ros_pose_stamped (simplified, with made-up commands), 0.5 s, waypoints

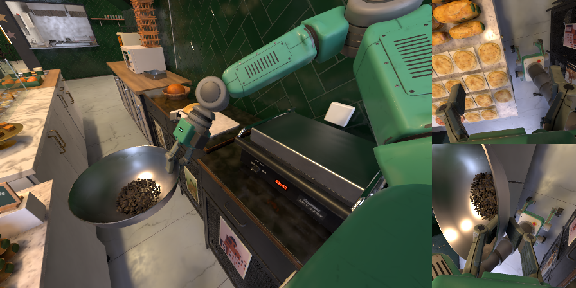R 425 -136 1126, 0 62 -78, 0 -78 -62, 3. L 456 278 1216, 0 0 -100, 0 -100 0, 116. Base. Head -36 36. Camera 113 -52 1429, 65 -48 -59, -59 -81 0
right_pose: {position: {x: 0.4249, y: -0.1362, z: 1.1265}, orientation: {x: -0.944, y: -0.002, z: -0.001, w: 0.330}}
right_gripper: {position: 0.0035}
left_pose: {position: {x: 0.4555, y: 0.2776, z: 1.2156}, orientation: {x: 1.000, y: 0.000, z: 0.000, w: 0.000}}
left_gripper: {position: 0.1160}
base: {forward: 0.0000, left: 0.0000, turn_left: 0.000}
head: {pan: -0.627, tilt: 0.628}

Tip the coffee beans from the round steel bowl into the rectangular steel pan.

right_pose: {position: {x: 0.4253, y: -0.1362, z: 1.1273}, orientation: {x: -0.942, y: -0.002, z: -0.001, w: 0.335}}
right_gripper: {position: 0.0000}
left_pose: {position: {x: 0.4560, y: 0.2775, z: 1.2155}, orientation: {x: 1.000, y: 0.000, z: -0.001, w: 0.000}}
base: {forward: 0.0908, left: 0.0000, turn_left: 0.000}
